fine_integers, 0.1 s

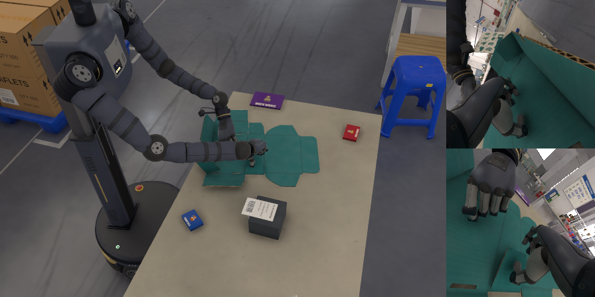R 623 -45 29, 20 14 -97, 18 97 17, 26, tips 17 18 107, 16 74 108, 6 43 74, -10 40 66, -21 39 59. L 509 22 2, 39 -14 -91, 4 99 -13, 26, tips 10 -18 106, 17 -75 108, 6 -43 74, -10 -40 66, -22 -39 60. Base. Camera 734 -1204 1264, -15 69 -71, 99 14 -7
62261,-4482,2920,2960,29282,2333,2613,1747,1779,10656,1632,7437,10765,633,4348,7437,-972,3996,6555,-2143,3903,5921,50910,2211,158,228,27293,-1912,2624,1032,-1776,10589,1651,-7461,10780,602,-4340,7407,-1009,-4001,6595,-2155,-3923,5967,0,0,0

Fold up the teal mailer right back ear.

62777,-6671,4107,2553,29358,2085,2660,1745,1698,10686,1679,7396,10743,635,4350,7449,-977,4004,6556,-2100,3895,5951,50687,2654,-2025,282,27515,-2232,3268,1932,-976,10689,1651,-7474,10785,603,-4341,7416,-1021,-4014,6535,-2128,-3924,5971,0,0,0
